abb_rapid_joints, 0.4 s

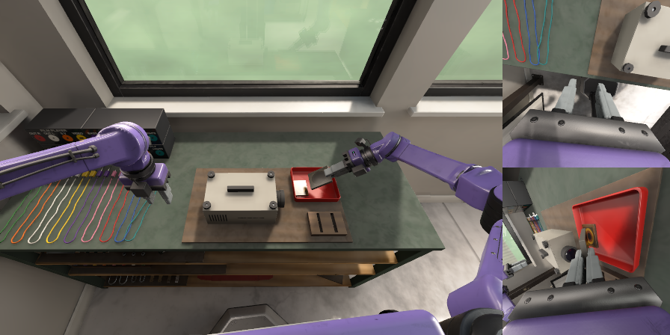R joints 81 60 70 65 130 77 -37, 555 -335 111, 8 74 -67, -6 -66 -74, 9. L joints 109 57 68 117 -54 -96 -100, 446 212 220, 0 0 -100, -11 -99 0, 38. Torso joints 818. Base. Head -6 52. Camera 125 -8 727, 62 -6 -78, -10 -100 0
T_ROB_R: MoveAbsJ [81.3,59.5,70.0,64.9,130.1,77.2,-36.8], vmax, fine, tool0;
T_ROB_R: g_MoveTo 8.9;
T_ROB_L: MoveAbsJ [109.0,57.3,68.0,117.0,-54.1,-96.0,-100.1], vmax, fine, tool0;
T_ROB_L: g_MoveTo 37.7;
Set_torso [817.8];
Set_base [0.0,0.0,0.0];
Set_head [-5.7,51.5];

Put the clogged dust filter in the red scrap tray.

T_ROB_R: MoveAbsJ [79.9,59.7,70.5,62.8,131.7,79.5,-40.4], vmax, fine, tool0;
T_ROB_R: g_MoveTo 5.8;
